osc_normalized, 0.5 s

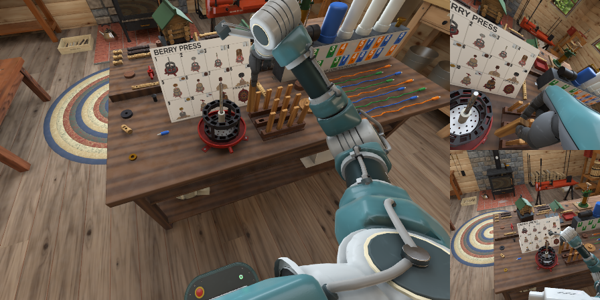R 582 -258 286, 0 1 -100, 92 -39 0, 1, tips 15 35 124, 16 57 126, 6 45 63, -10 43 55, -22 42 51. Base. Camera 122 -26 630, 55 -17 -82, -29 -96 0

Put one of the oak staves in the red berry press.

[0.034, 0.695, 0.033, -0.001, 0.009, -0.453, 1.00, 0.000, 0.000, 0.000, 0.000, 0.000, 0.000, 0.000, 0.000, 0.000, 0.000, 0.000, 0.000, 0.000, 0.000, 0.000, 0.000, 0.000, 0.000]
